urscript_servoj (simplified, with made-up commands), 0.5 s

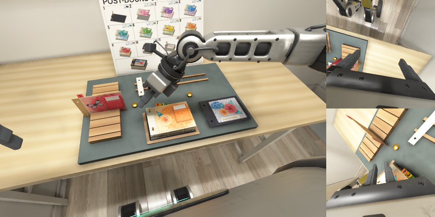R joints 76 45 -89 112 -85 51 15, 397 -36 891, 1 61 -79, 72 -55 -42, 20. L joints 98 78 -80 138 -76 101 -118, 280 270 1000, 0 0 -100, 0 100 0, 110. Torso joints 383. Base. Head -15 54. Camera 110 -19 1246, 56 -15 -81, -26 -96 0
right: servoj([1.3313, 0.7911, -1.5562, 1.9569, -1.4837, 0.8907, 0.2594])
right: rq_move(209)
left: servoj([1.7037, 1.3625, -1.3899, 2.4152, -1.3181, 1.7543, -2.0649])
left: rq_move(0)
set_torso([0.383])
set_base([0.000, 0.000, 0.0000])
set_head([-0.2676, 0.9473])

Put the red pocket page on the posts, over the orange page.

right: servoj([0.9602, 0.7875, -1.2586, 1.7575, -1.0965, 0.6994, -0.9294])
set_base([0.000, 0.000, 0.0002])
set_head([-0.2653, 0.9466])
